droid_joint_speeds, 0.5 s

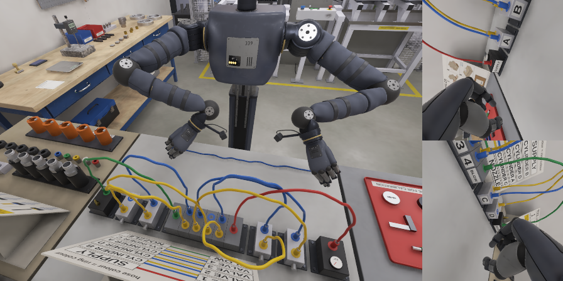R joints 85 27 -115 117 40 -112 91, 463 -202 93, -5 -62 -78, 98 -16 6, 10, tips 15 29 124, 15 64 125, 7 44 74, -10 40 66, -22 39 59. L joints 42 61 -67 127 8 -94 48, 469 349 94, 6 61 -79, -100 2 -5, 10, tips 15 -29 124, 15 -65 125, 6 -43 74, -10 -41 66, -22 -39 59. Torso joints 764. Base. Camera 940 94 674, -69 -20 -70, -24 97 -4

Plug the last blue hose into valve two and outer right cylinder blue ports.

[0.11, -0.20, -0.73, 0.37, -0.01, -0.12, 0.48, 0.90, 0.000, 0.000, 0.000, 0.000, 0.000, 0.000, 0.000, 0.000, 0.000, 0.000, 0.000, 0.000, 0.000, 0.000, 0.000, -0.27, 0.08, -0.33, 0.20, -0.57, -0.33, 0.12, 0.89, 0.000, 0.000, 0.000, 0.000, 0.000, 0.000, 0.000, 0.000, 0.000, 0.000, 0.000, 0.000, 0.000, 0.000, 0.000, 0.000, 0.000, 0.000, 0.000]
